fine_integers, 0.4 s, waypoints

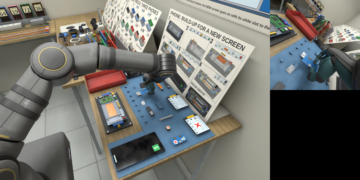R 538 246 35, 1 0 -100, 5 100 0, 12, tips 15 22 91, 15 56 92, 5 37 56. Base. Camera 302 -228 508, 26 70 -66, 92 -38 -5
53837,24573,3526,811,31308,25,1187,1486,2163,9070,1483,5558,9216,521,3663,5627,0,0,0

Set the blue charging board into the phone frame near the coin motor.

41456,18747,3529,821,31371,-60,0,1433,2309,8948,1540,5144,9065,519,3663,5616,0,1,0
